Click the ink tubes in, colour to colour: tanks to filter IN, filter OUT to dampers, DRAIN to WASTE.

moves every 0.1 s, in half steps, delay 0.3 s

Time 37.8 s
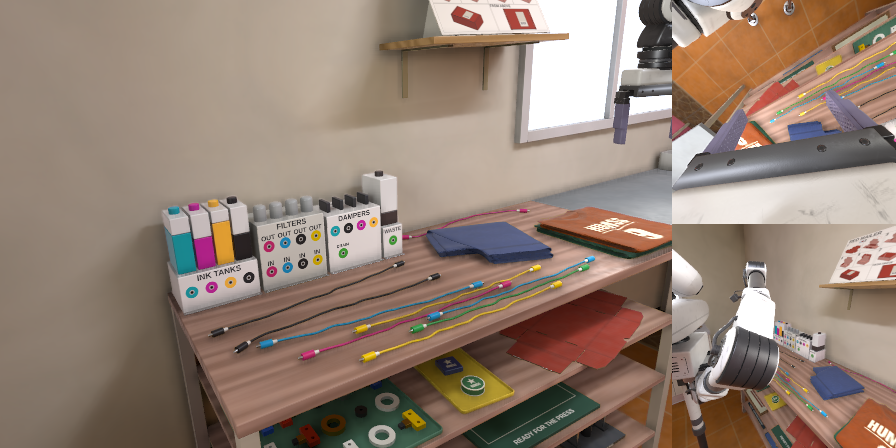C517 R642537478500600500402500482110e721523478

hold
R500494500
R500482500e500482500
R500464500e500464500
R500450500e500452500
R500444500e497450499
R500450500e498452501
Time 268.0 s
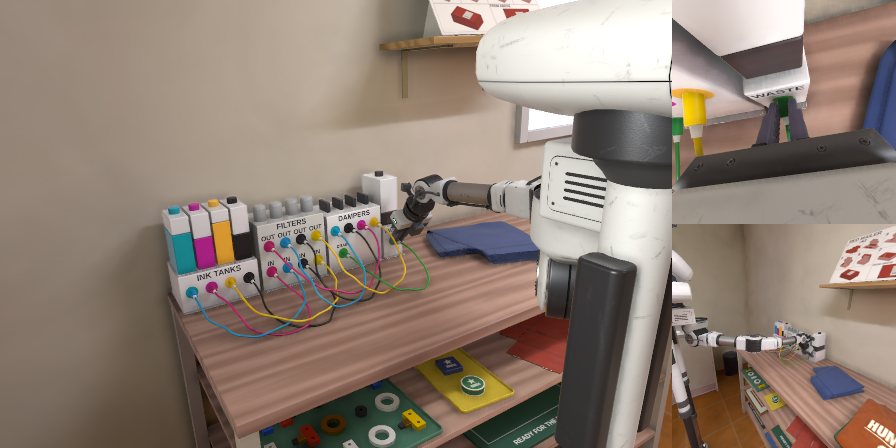C517 R533616579467577555586500551013e598564469

R503498497
hold
hold
R503498497500500500517
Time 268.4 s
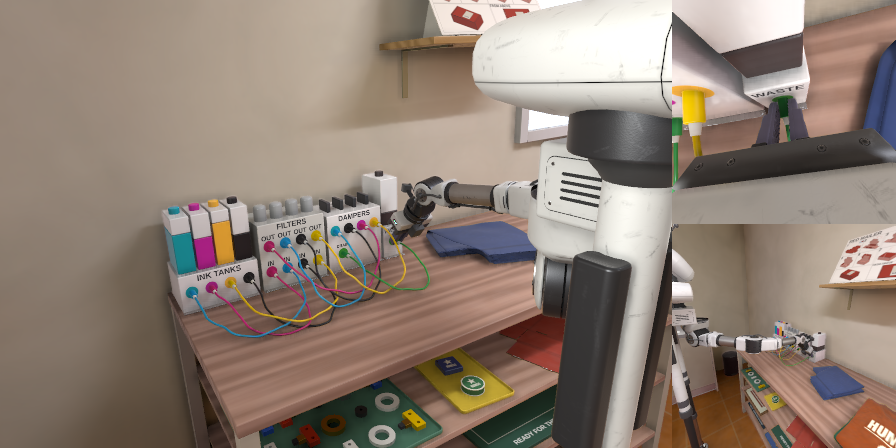C517 R533616579467575557586500550013e600564469

hold
hold
hold
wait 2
R502492495
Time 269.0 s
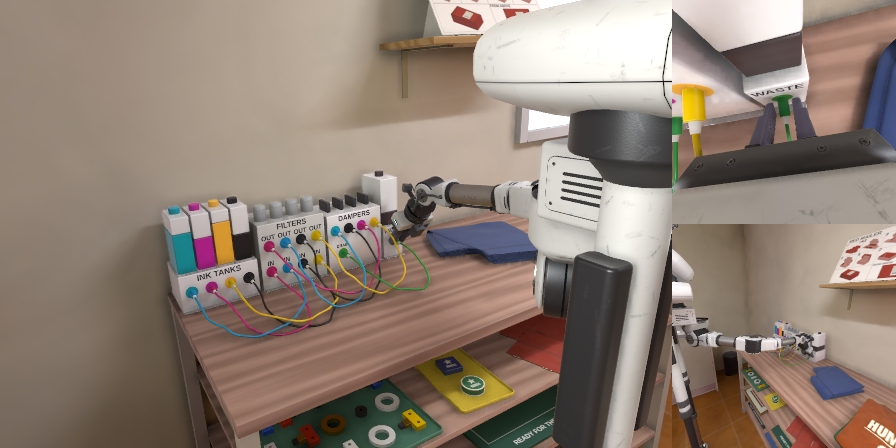C517 R534616579467575557586500550030e600563468

R508474487
R515452476
R521436463
R528428452
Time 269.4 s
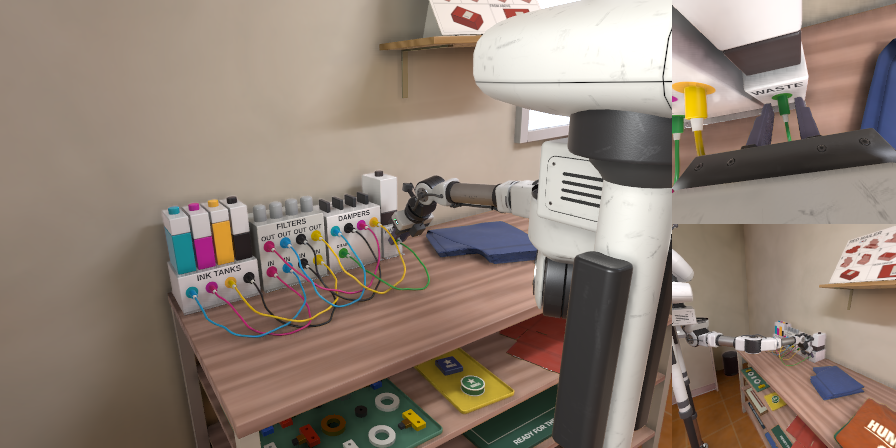C517 R535614578467575557586500550030e602562468

R532424446
R533424442
R532424440
R530430445
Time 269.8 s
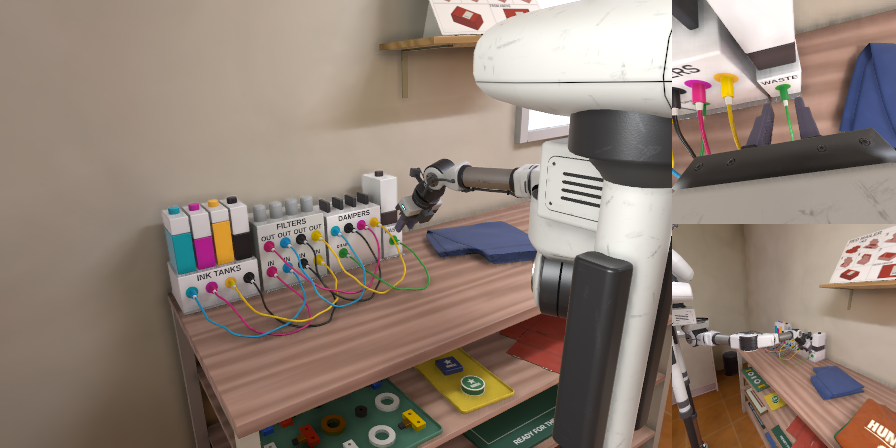C517 R540600569467575557586500550030e613553462

R525442455
R517460469
R511478482
R505490490
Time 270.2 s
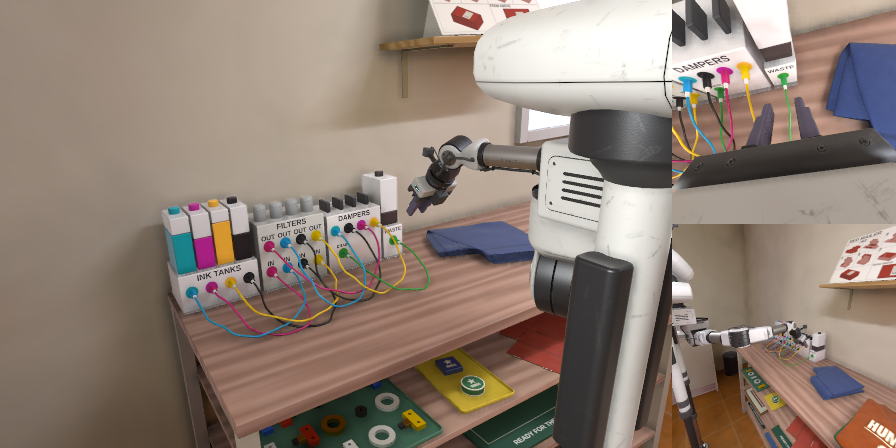C517 R546586557467575557586500550030e623544454

R501496496
hold
hold
hold
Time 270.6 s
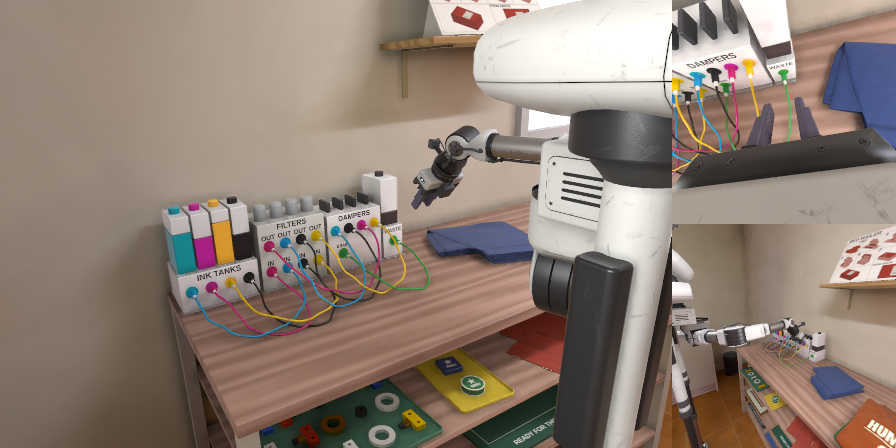C517 R547583555467575557586500551030e625543452

hold
hold
hold
hold
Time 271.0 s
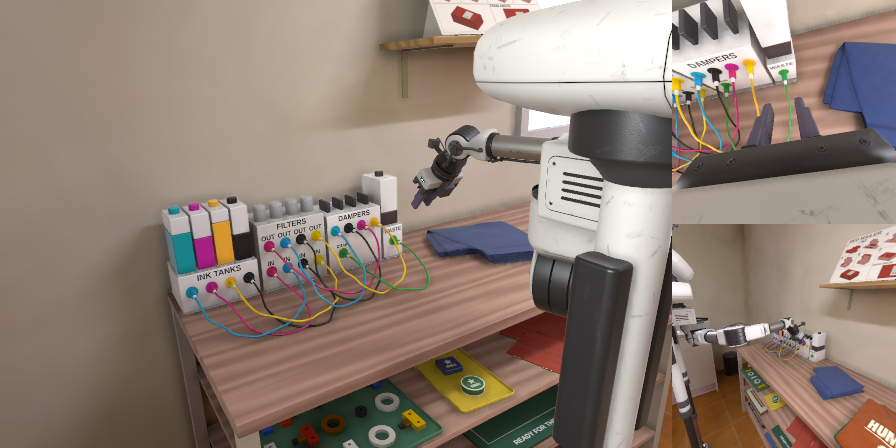C517 R547583555467575557586500551030e625543452

hold
hold
hold
hold
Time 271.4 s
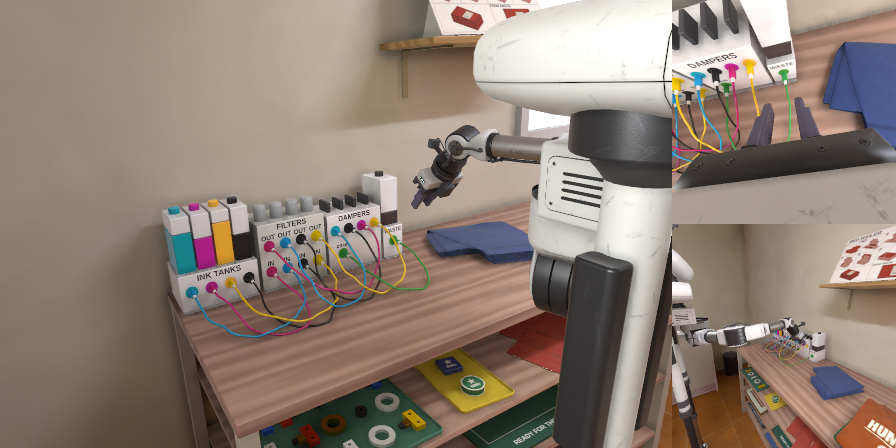C517 R547583555467575557586500551030e625543452

done
